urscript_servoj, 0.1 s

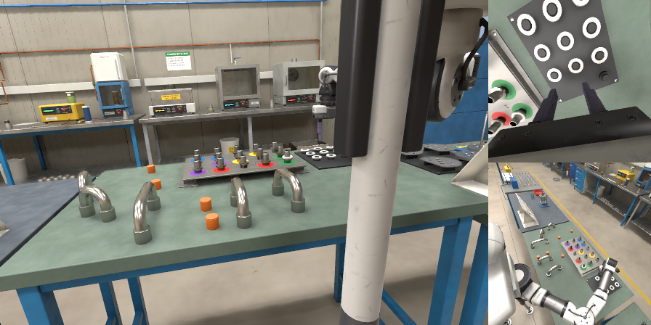R joints 59 93 -88 92 -87 92 -136, 773 -124 99, -1 1 -100, -19 -98 -1, 48. Torso joints 671. Base. Camera -144 342 313, 95 -15 -29, -17 -98 -6
servoj([1.0374, 1.6146, -1.5370, 1.6097, -1.5146, 1.6028, -2.3777])
rq_move(145)
set_torso([0.671])
set_base([0.000, 0.000, 0.0000])

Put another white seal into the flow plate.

servoj([1.0660, 1.6007, -1.5602, 1.5129, -1.5419, 1.5833, -2.4888])
set_base([0.000, 0.000, -0.0001])
